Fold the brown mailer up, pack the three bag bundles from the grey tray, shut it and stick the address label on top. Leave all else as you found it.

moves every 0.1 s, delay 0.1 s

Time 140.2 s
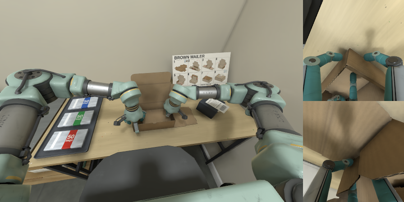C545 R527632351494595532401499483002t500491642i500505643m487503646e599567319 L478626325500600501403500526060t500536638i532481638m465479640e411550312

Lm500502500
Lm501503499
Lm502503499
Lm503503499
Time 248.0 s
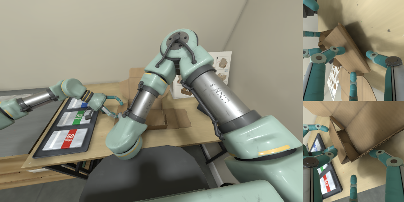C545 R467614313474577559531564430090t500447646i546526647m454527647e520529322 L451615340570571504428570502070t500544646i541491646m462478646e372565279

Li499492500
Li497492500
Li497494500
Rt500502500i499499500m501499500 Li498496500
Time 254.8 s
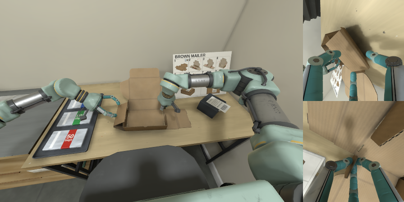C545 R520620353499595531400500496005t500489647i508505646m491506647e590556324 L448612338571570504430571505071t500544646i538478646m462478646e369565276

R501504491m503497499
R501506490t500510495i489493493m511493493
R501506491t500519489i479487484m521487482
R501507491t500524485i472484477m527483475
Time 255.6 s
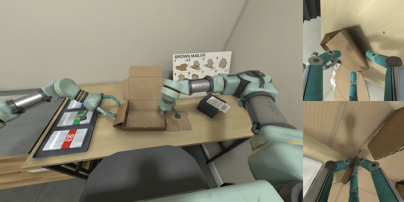C545 R520624348499595532400500497000t500491645i505504645m496504645e590559324 L448612338571570504430571505071t500544646i538478646m462478646e369565276

R502508496
R501509497499500500500
R501510498
R501511499e499506500
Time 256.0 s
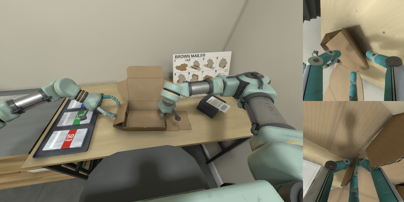C545 R520626347499595532400500497000t500491645i506504645m496505645e590561324 L448612339571570504430571505071t500544646i538478646m462478646e369565276

R501513501e497505501
R501513501e498506500 Le501498503
R501512501
R502508500
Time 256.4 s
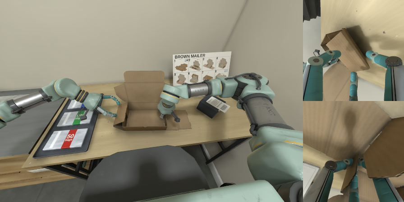C545 R520629347499595532400500497000t500492645i506504645m496505645e590561324 L448612339571570504430571505071t500544646i538478646m462478646e369564276

hold
hold
hold
L508499501500501500500
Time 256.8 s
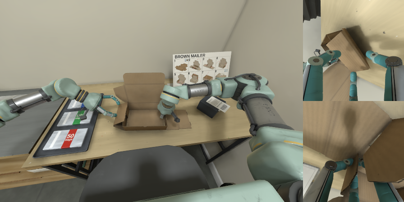C545 R520629347499595532400500496000t500492645i506504645m496505645e590562325 L448612339571570505430571505071t500544646i538478646m462478646e369564277

L515499503499502500500
L525498505499503501500
L531498507498504501500
L534497505499503502500
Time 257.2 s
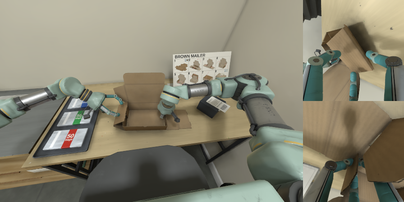C545 R520629347499595532400500497000t500492645i506504645m496505645e590562325 L455612340571570501430571507071t500544646i538478646m462478646e373564282

L532496504499502503500
L531495501500501504500
L529495501500501506500m500501500
L523499500501501511500t500499500
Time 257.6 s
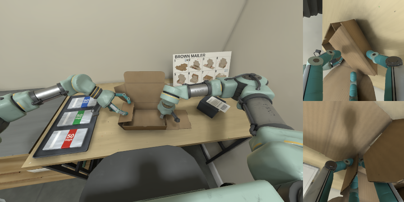C545 R520629347499595532400500497000t500492645i505504645m496505645e590562325 L465611341568573499427568507071t500544646i538478646m462478646e379563289

L516502500501501517500
L512504500501501521500
L511505500501501522500t500496500
L508504500501501521500
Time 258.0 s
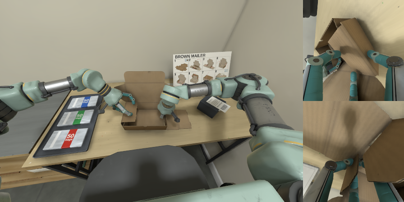C545 R520629347499595532400500497000t500492645i505504645m496505645e590562325 L469612341550587500414550509073t500547646i538478646m462479646e386554296

L505504501501501519500t500494500
L503505501501501518500
Rm525483478 L502507501501502518500t500495499
L502512500500501519500t500496499i499503500
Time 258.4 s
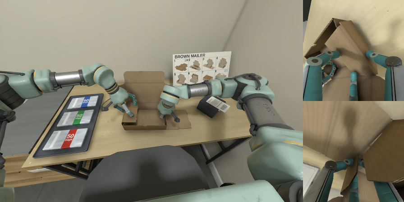C545 R519629347498595532400500496000t500492645i505504645m496505645e589562325 L469613342530595500405530510072t500542646i538474646m462479646e395546302

L501516500500501519500i499505500
L500515500501500515500t500501500i498507501
Lt500502501i498508502m500500501
Lt500503500i497509502
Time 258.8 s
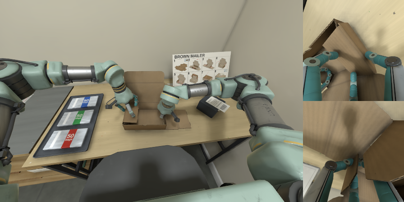C545 R519629348498595533400499496000t500492645i505504645m496505645e589562325 L470614342515599500402515511072t500542646i539472644m462478645e402541307

Lt500502500i497510502
L497516499500500503500i496511503
Li496512503
Li496513503
